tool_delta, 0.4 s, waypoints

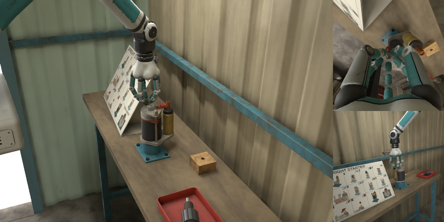R -75 546 1182, 0 100 0, 27 0 -96, 27, tips 0 -21 146, 20 -6 146, 13 17 147, -12 17 147, -21 -7 147. Camera 757, 0 45 89, 100 0 0

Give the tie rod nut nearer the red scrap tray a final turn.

R500500490500500454501t500500500i500500500m500500500r500500500l500500500
